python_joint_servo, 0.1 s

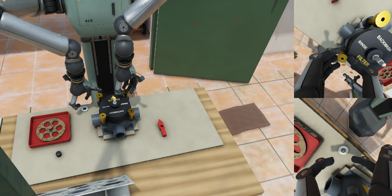R joints 112 28 -128 130 -58 -1 50, 381 -142 62, -1 0 -100, -71 70 0, 40, tips 0 -30 129, 23 98 133, 0 27 131, -23 103 129. L joints 129 13 -127 119 -49 21 -42, 434 55 157, 0 0 -100, 60 -80 0, 22, tips 0 19 145, 23 -13 145, 0 -21 147, -23 -13 145. Torso joints 728. Base. Camera 1189 -75 930, -65 20 -73, 25 97 4
right.servo_j([1.961, 0.493, -2.229, 2.272, -1.005, -0.013, 0.869])
right.gripper.move(0.040)
right.move_thumb(0.000, -0.030, 0.129)
right.move_index(0.023, 0.098, 0.133)
right.move_middle(0.000, 0.027, 0.131)
right.move_ring(-0.023, 0.103, 0.129)
left.servo_j([2.248, 0.221, -2.218, 2.076, -0.856, 0.370, -0.729])
left.gripper.move(0.022)
left.move_thumb(0.000, 0.019, 0.145)
left.move_index(0.023, -0.013, 0.145)
left.move_middle(0.000, -0.021, 0.147)
left.move_ring(-0.023, -0.013, 0.145)
torso.move(0.728)
base.move(0.000, 0.000, 0.000)

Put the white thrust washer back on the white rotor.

right.servo_j([1.962, 0.494, -2.229, 2.274, -1.004, -0.014, 0.870])
right.gripper.move(0.039)
right.move_index(0.023, 0.100, 0.131)
left.servo_j([2.292, 0.199, -2.269, 2.087, -0.785, 0.380, -1.242])
left.gripper.move(0.008)
left.move_thumb(0.000, 0.014, 0.144)
left.move_index(0.023, -0.014, 0.146)
left.move_middle(0.000, -0.014, 0.146)
left.move_ring(-0.023, -0.014, 0.146)
